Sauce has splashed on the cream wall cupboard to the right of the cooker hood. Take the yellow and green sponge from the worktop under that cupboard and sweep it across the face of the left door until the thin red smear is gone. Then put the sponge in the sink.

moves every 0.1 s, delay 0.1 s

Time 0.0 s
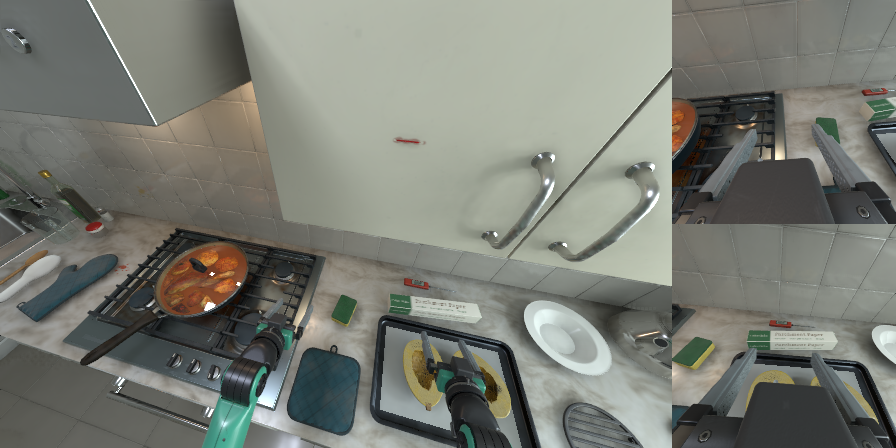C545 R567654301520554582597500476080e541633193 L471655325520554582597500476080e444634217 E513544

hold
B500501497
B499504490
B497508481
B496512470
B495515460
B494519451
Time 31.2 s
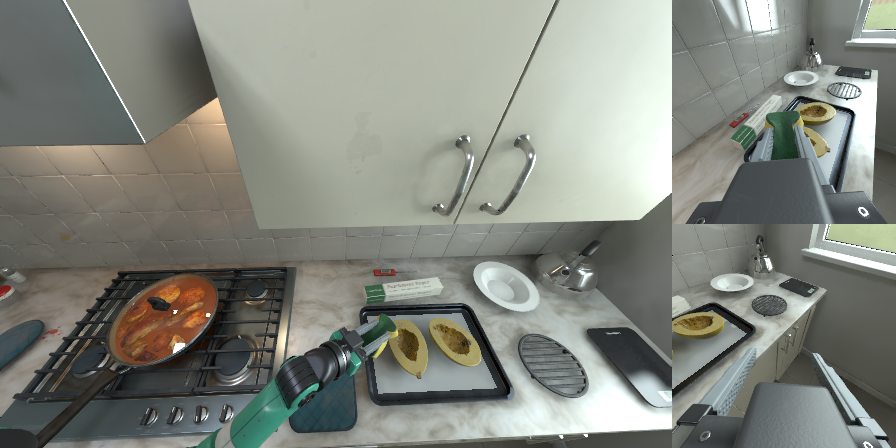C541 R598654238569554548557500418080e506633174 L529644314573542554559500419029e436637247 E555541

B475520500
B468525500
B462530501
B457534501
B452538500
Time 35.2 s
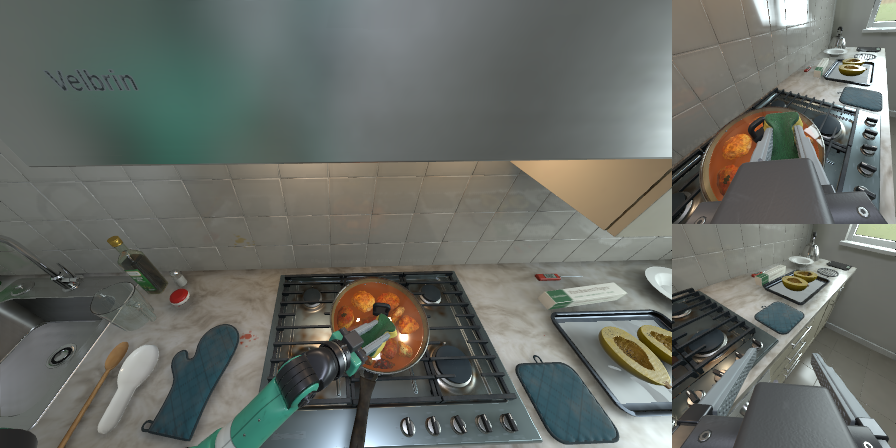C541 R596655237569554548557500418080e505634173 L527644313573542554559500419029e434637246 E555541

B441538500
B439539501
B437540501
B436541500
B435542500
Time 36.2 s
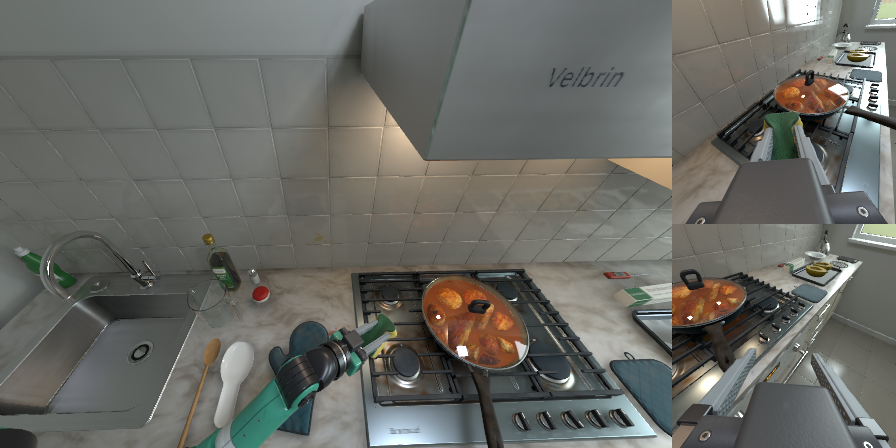C541 R598651241569554548557500418080e506630178 L528641317573542554560500420029e436634250 E555541

B432544500
B432544501
B433543501
B433543500
B434542500
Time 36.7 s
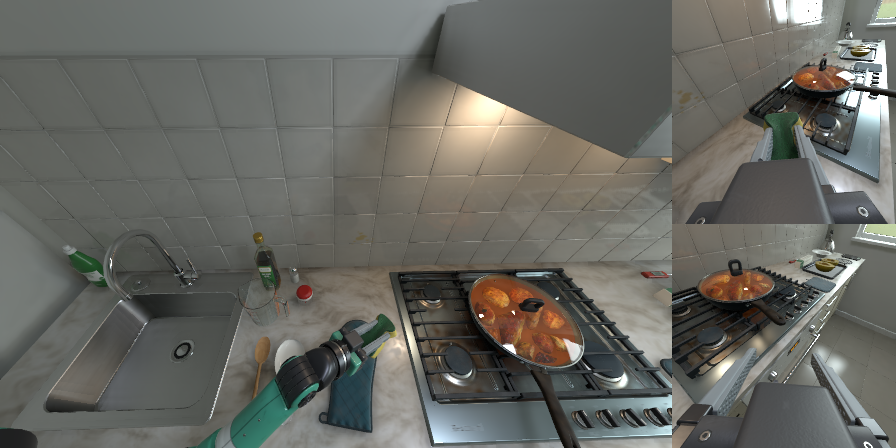C541 R594655237569554548557500418080e503634174 L525645314573542554559500419029e433638247 E555541

B435541500
B436541500
B438540500
B439539500
B441538501
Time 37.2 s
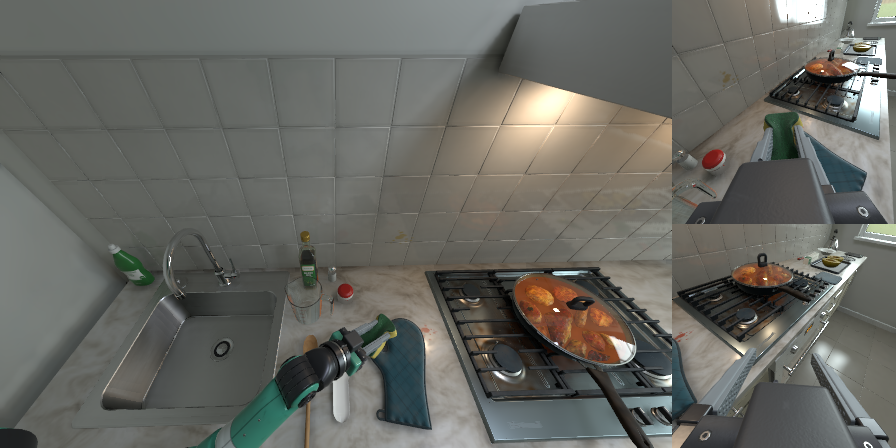C542 R596656237569554549558500418080e505635173 L526646313572542555560500420029e434639245 E555541

B442537500
B445536500
B447534500
B449532501
B451531500
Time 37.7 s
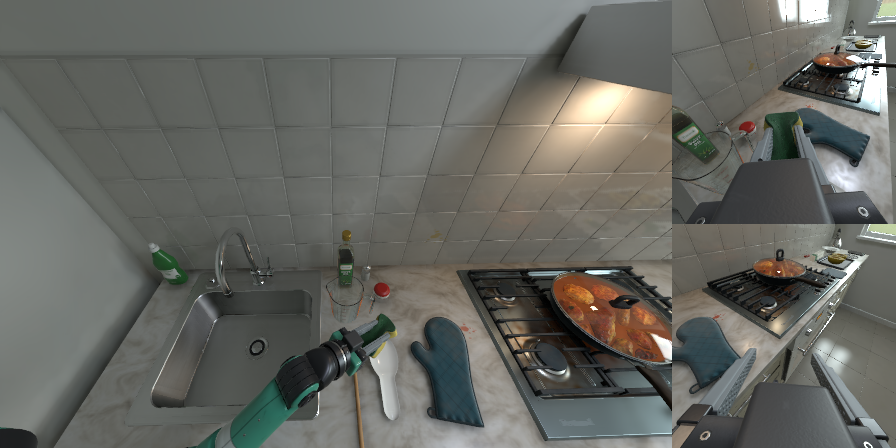C542 R596653236569554548557500418080e505632172 L526643312573542554559500420029e434636245 E555541

B454529500
B457528500
B460526500
B463524500
B466521500
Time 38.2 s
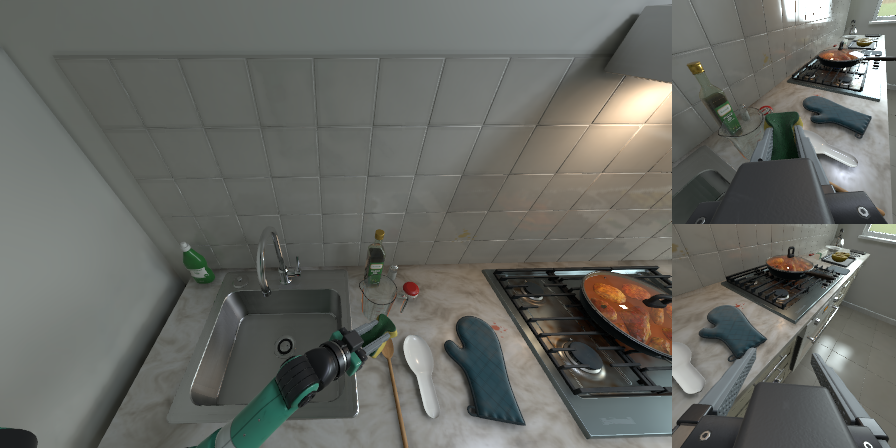C542 R593656237569554548557500418080e502635173 L523646312573542554560500420029e432638245 E555541

B470519500
B473518500
B476516500
B479513500
B483511500
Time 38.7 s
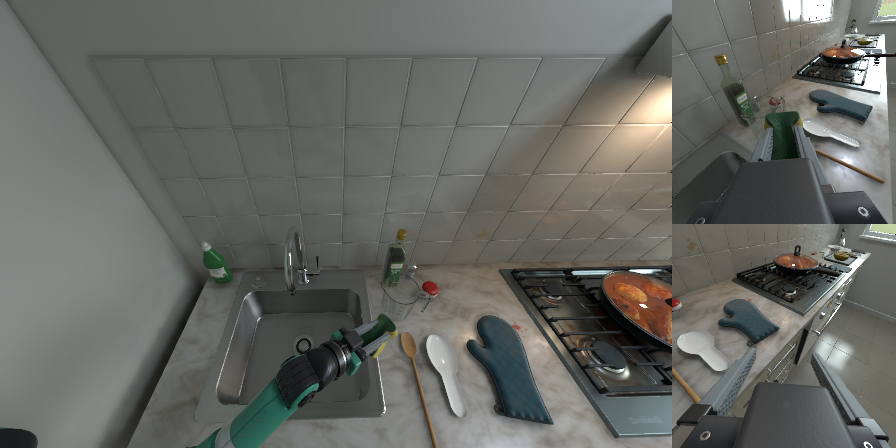C541 R600656237569554548557500418080e507635174 L530646314573542554559500420029e437639246 E555541

B486509500
B490507500
B493504500
hold
hold
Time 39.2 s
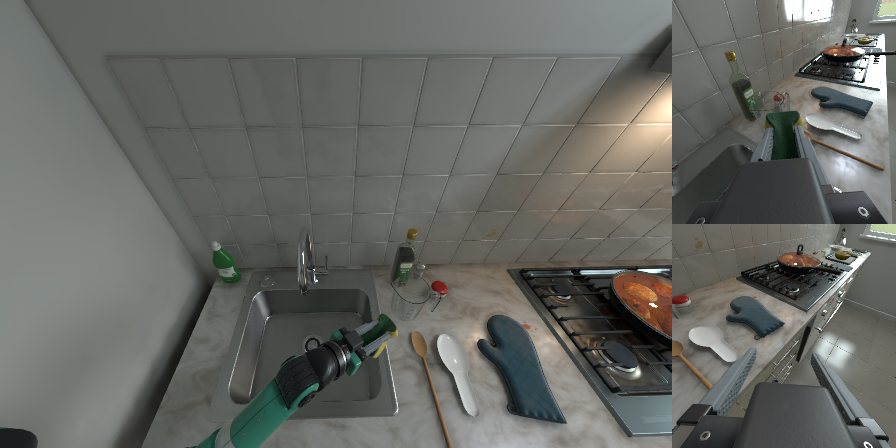C542 R599657237569554548557500418080e507636173 L529647313573542554560500420029e437639246 E555541

hold
hold
hold
hold
hold
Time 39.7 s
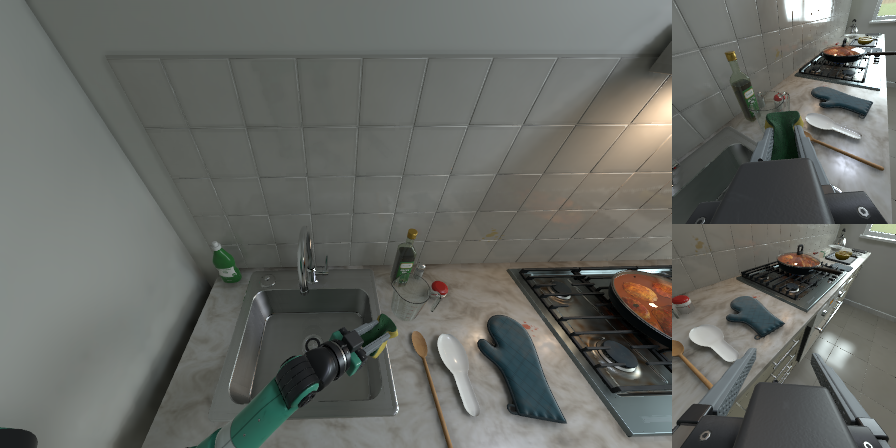C542 R599657237569554548557500418080e507636173 L529647313573542554560500420029e437639246 E555541

hold
hold
hold
hold
hold
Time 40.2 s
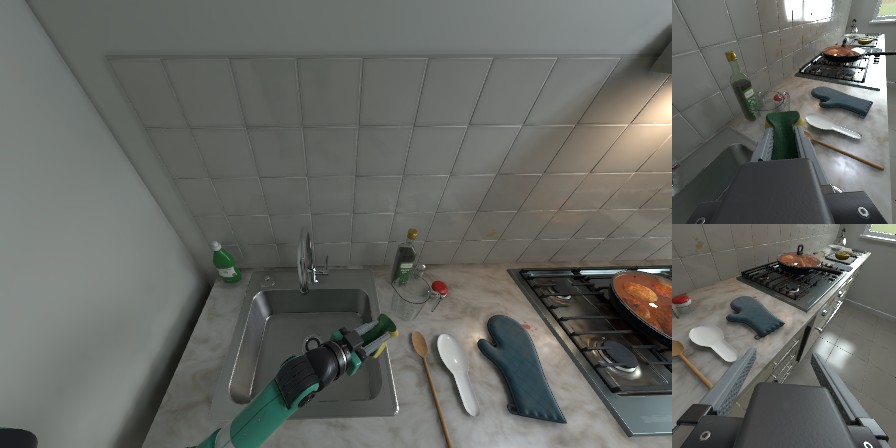C542 R599657237569554548557500418080e507636173 L529647313573542554560500420029e437639246 E555541

hold
hold
hold
hold
hold
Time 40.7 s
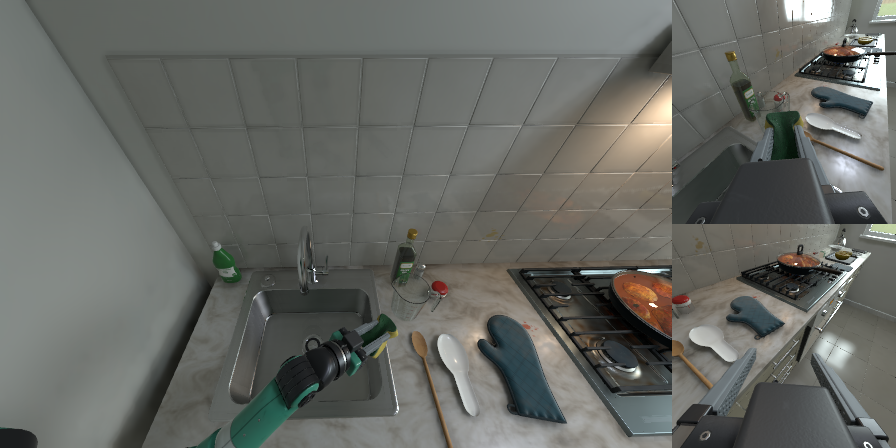C542 R599657237569554548557500418080e507636173 L529647313573542554560500420029e437639246 E555541

hold
hold
hold
R500501500 L500501500
R500506500e500506500 L500506500e500506500
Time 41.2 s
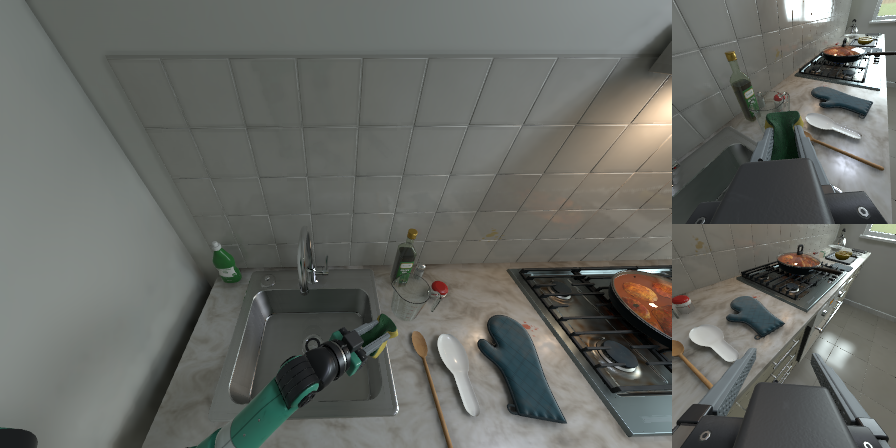C542 R599657237569554548557500418080e507636173 L529647313573542554560500420029e437639246 E555541

R500514500e500514500 L500514500e500514500
R500524500e500522500 L500524500e500522500
R500531500e499527499 L500531500e499527499
R500534500e499529499 L500534500e499529499
R500534500e499530499 L500534500e499530499
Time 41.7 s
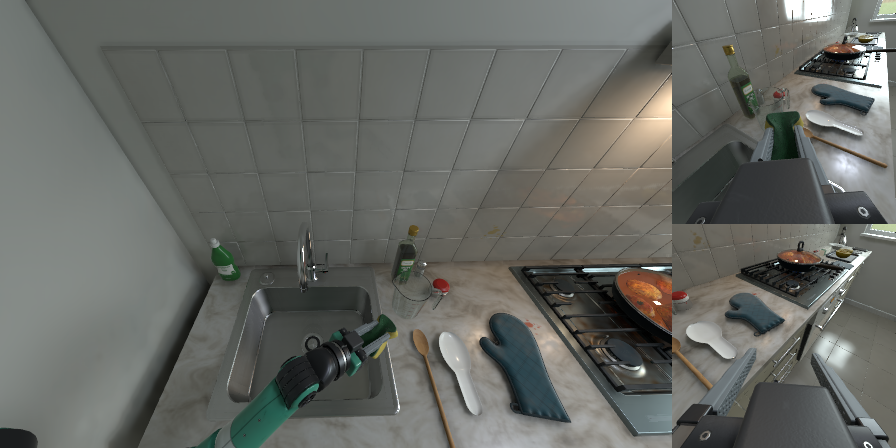C541 R600657236569554548557500418080e508635173 L531647312573542553559500419029e438639246 E555541

R500531500e500530500 L500532500e499530500
R500529500e500530500 L500529500e500530500
R500529500e500530500 L500529500e500530500
R500529500e500530500 L500529500e500530500
R500529500e500530500 L500529500e500530500
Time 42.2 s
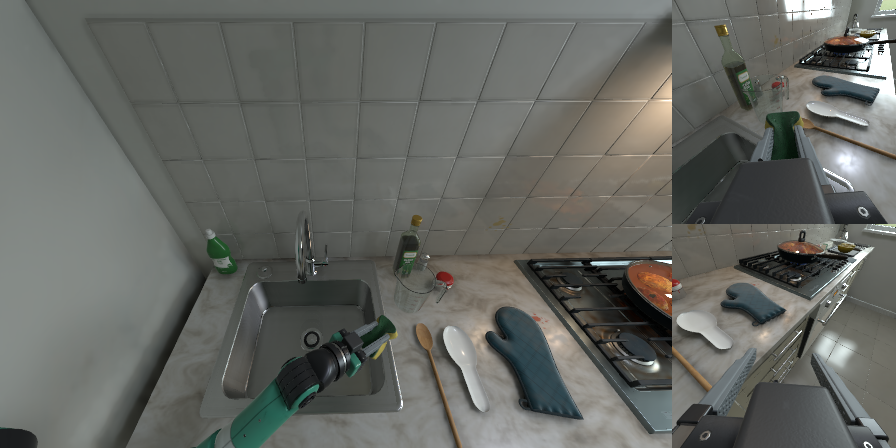C542 R598660237569554548557500418080e506638173 L528649313573542554559500419029e436642246 E555541

R500529500e500530500 L500529500e500530500
R500526500e501530500 L500526500e501530501
R500520500e501526501 L500520500e502526501
hold
hold
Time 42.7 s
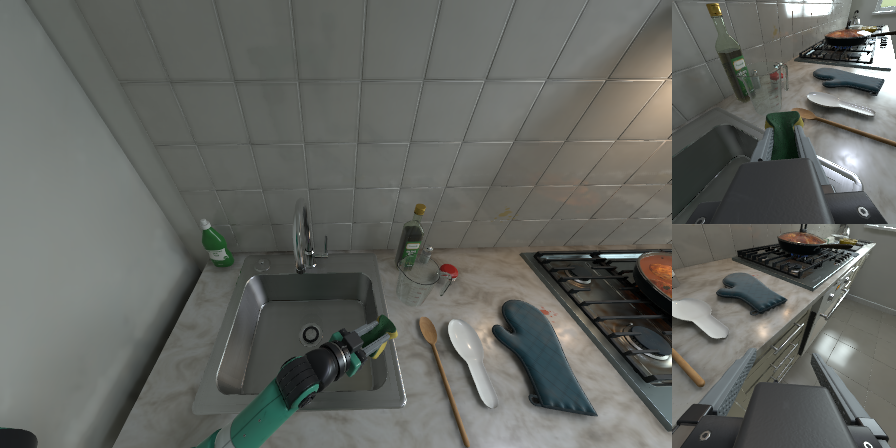C541 R599658238569554548557500418080e508636174 L529648314573542554560500420029e437640246 E555541

hold
hold
hold
R500501500
L498501501
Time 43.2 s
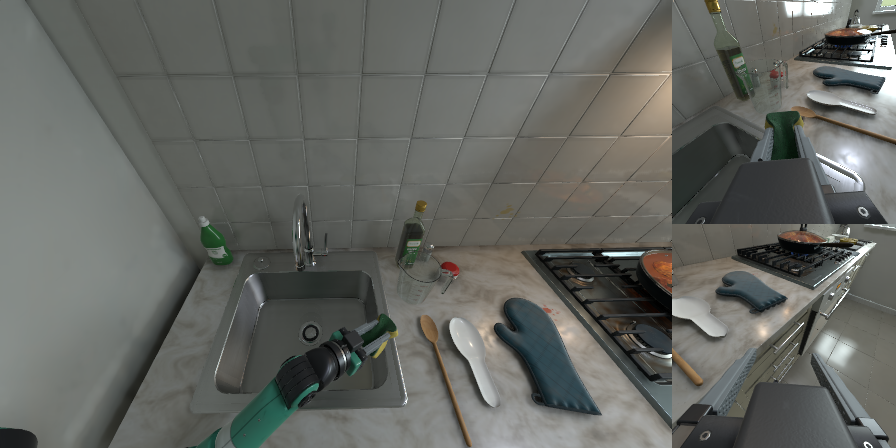C541 R598654236570554547556500417080e506633174 L530644313574542553558500419029e436637248 E555541

L489504507500499500500
L478509516500498501500
L464517527499496502500
L454525535498495503500
L451536540497493504500
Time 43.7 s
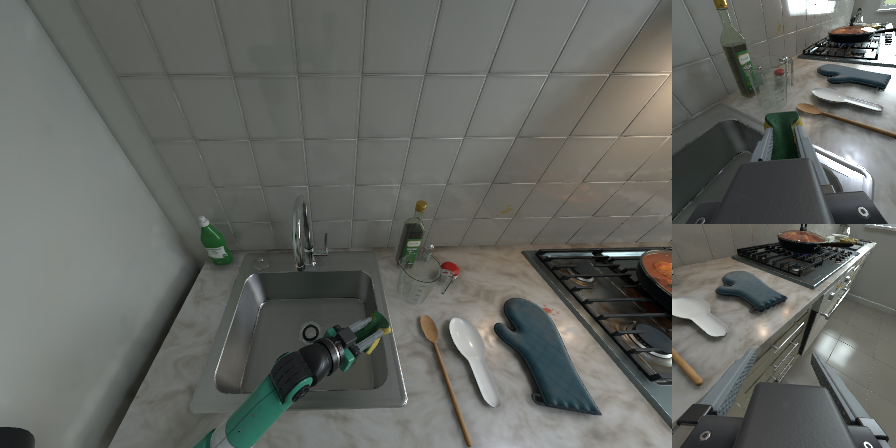C541 R598654236570554547556500417080e506633174 L526645316573542553559500419029e434637247 E555541

L454546542496493504500
L463555541495493505500
L472562539493494506500
L482568535492495507500
L490572531491497508500
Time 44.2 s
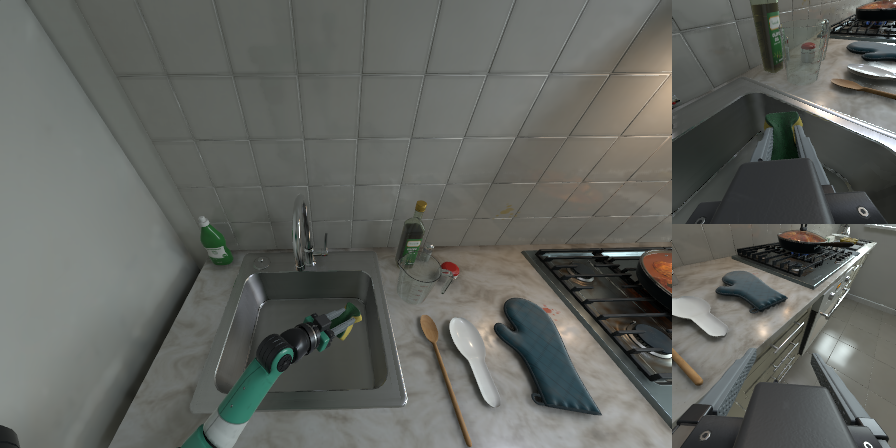C541 R598654236570554547556500417080e506633174 L509663332566550557566499424029e433637248 E555541

L497575526491498509500
L502576520491499509500
L503574513491499508500
L502570507492499508500
L499560503494498507500
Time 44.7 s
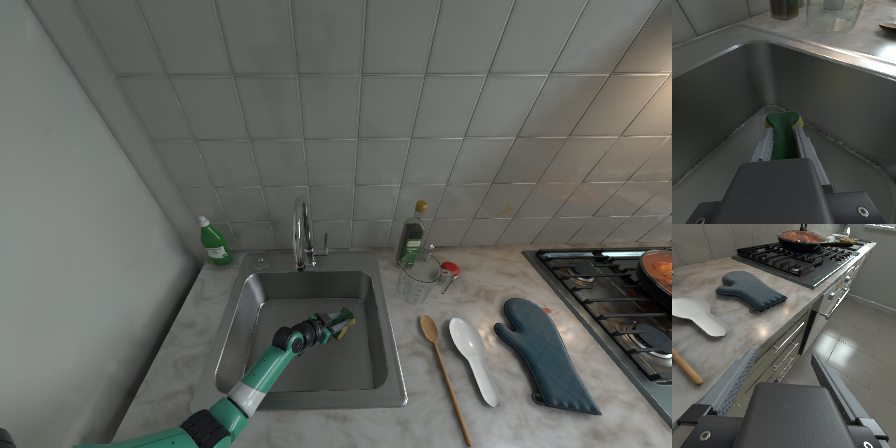C541 R598654236570554547556500417080e506633174 L507691343559562552568498426029e441634261 E555541

L495549500497498507500
L492536499498497505500
L491525499499497504540
L493515499499498503540
L496509499500499502540
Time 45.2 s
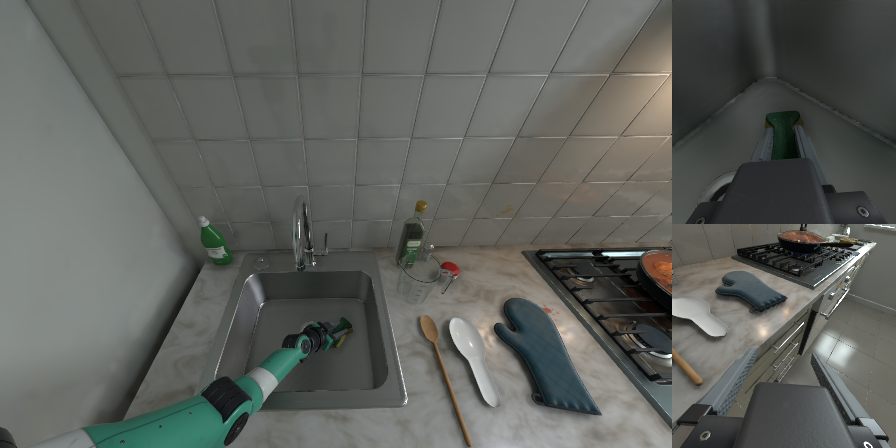C541 R598654236570554547556500417080e506633174 L506709343553568550569499428029e448629272 E555541

L497506499500500501535
L499503500500500501500
hold
hold
hold
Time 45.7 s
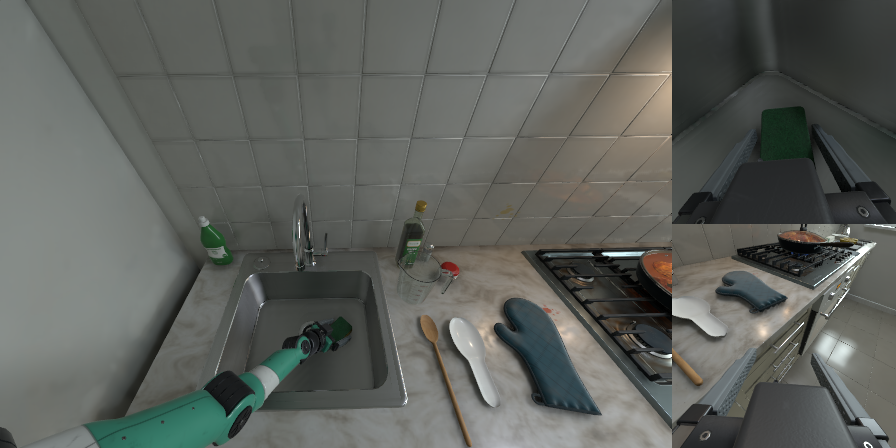C541 R598654236570554547556500417080e506633174 L505712343551569551570500429080e449628273 E555541

hold
hold
hold
L503494500500501499500
L507488500500502498500
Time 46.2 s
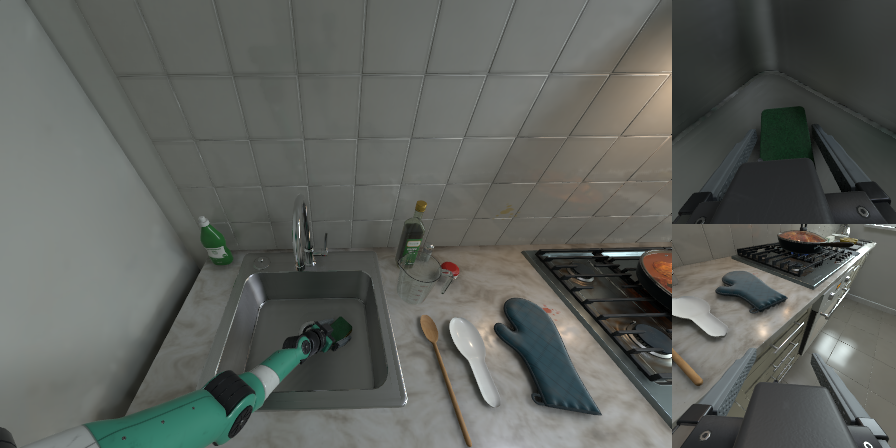C541 R598654236570554547556500417080e506633174 L505712343551570551570500429080e449628273 E555541

L509478500500503496500
L509469500501503495500
L504458499502502495500
L496449497504501495500
L487440494506499494500
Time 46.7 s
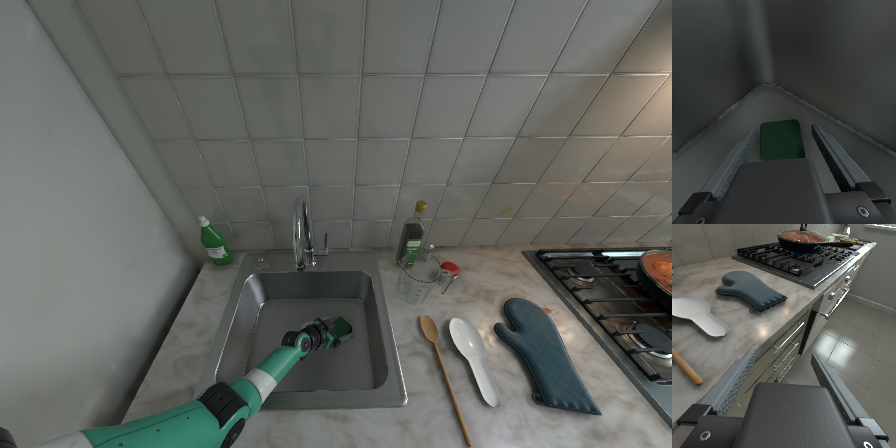C541 R598654236570554547556500417080e506633174 L508704343555567549568498427080e445631268 E555541

L479435490507497493500
L475432485509497492500
L473431481510497491500
L473430477512498490500
L474431475512498489500
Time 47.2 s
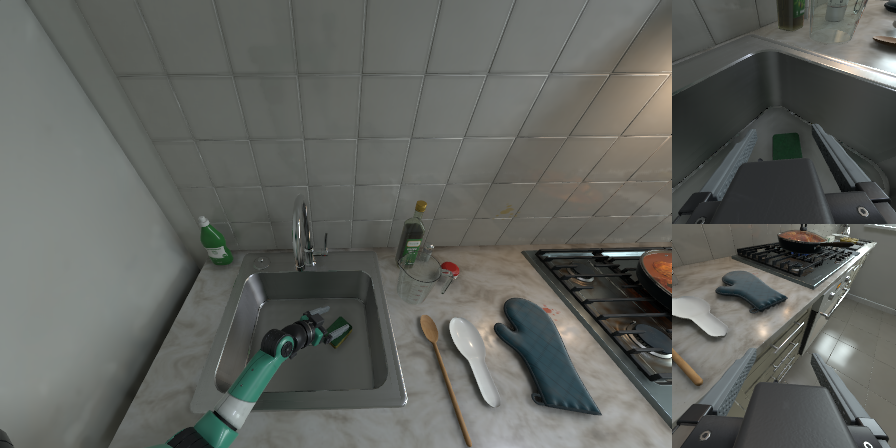C541 R598654236570554547556500417080e506633174 L501680339559558556570498428080e434637252 E555541

L478439476511499490500
L483450479510500492500
L489467486
hold
L498493497502500498500
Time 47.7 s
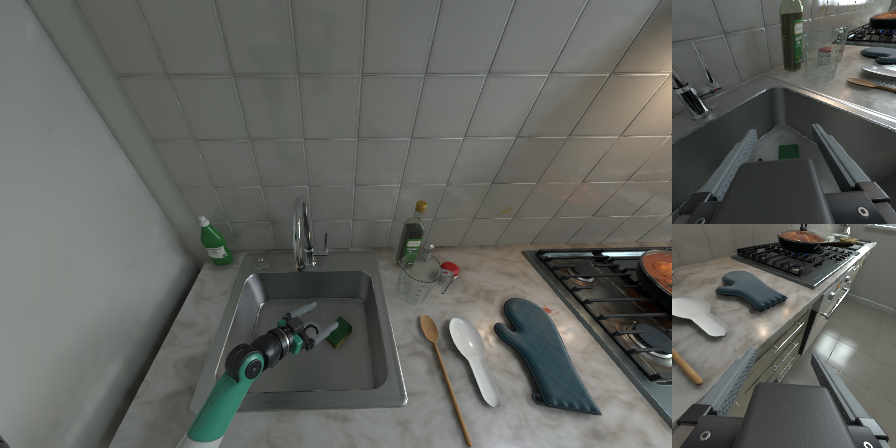C541 R598654236570554547556500417080e506633174 L492658331564543564571500429080e427637237 E555541

hold
hold
hold
hold
hold
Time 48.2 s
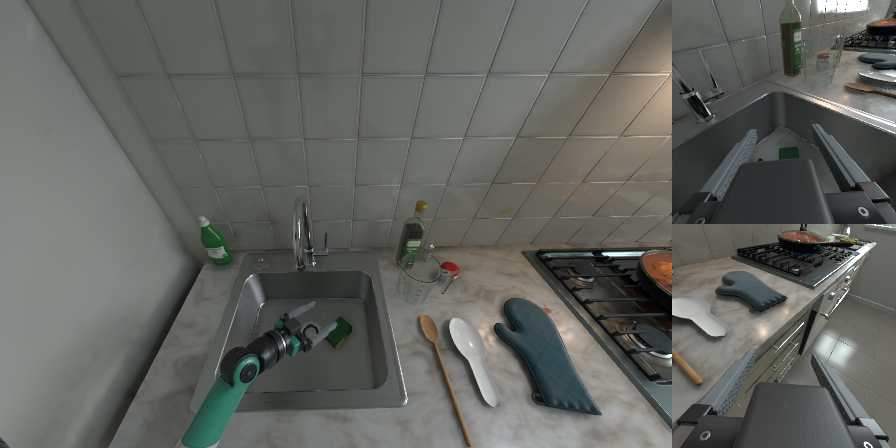C541 R598654236570554547556500417080e506633174 L492656330565541564571500429080e426637235 E555541

hold
hold
hold
hold
hold
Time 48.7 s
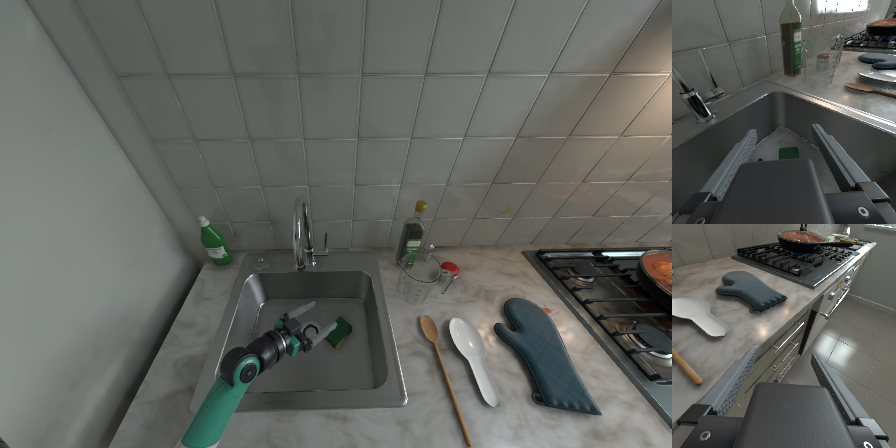C541 R598654236570554547556500417080e506633174 L492656330565541565571500429080e426637235 E555541

hold
hold
hold
hold
hold
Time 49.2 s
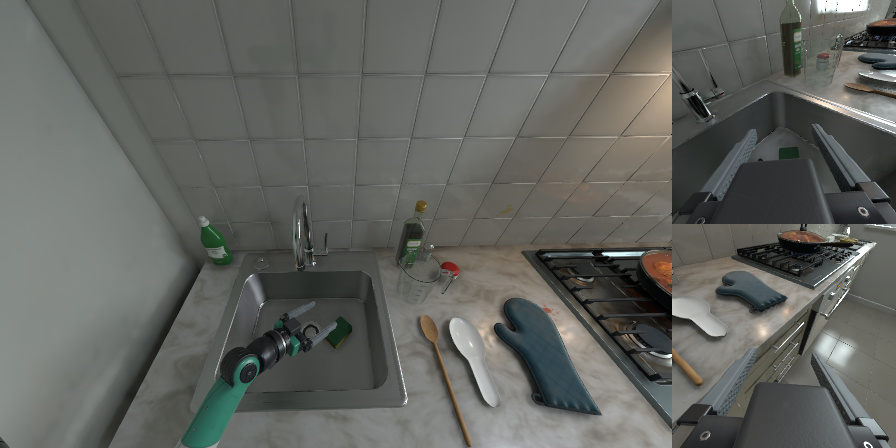C541 R598654236570554547556500417080e506633174 L492656330565541565571500429080e426637235 E555541

hold
hold
hold
hold
hold
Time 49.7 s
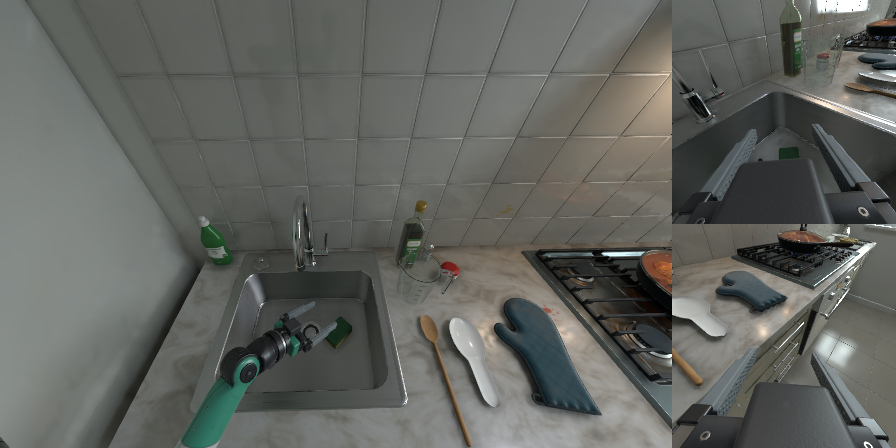C541 R598654236570554547556500417080e506633174 L492656330565541565571500429080e426637235 E555541

hold
hold
hold
hold
hold
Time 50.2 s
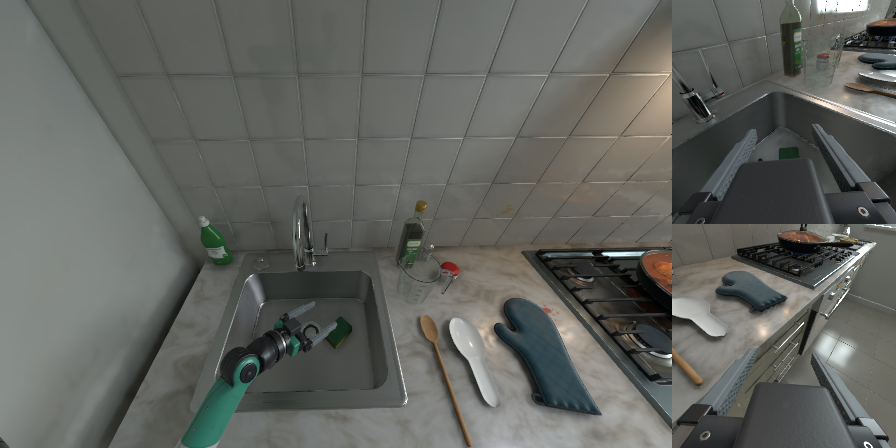C541 R598654236570554547556500417080e506633174 L492656330565541565571500429080e426637235 E555541

done
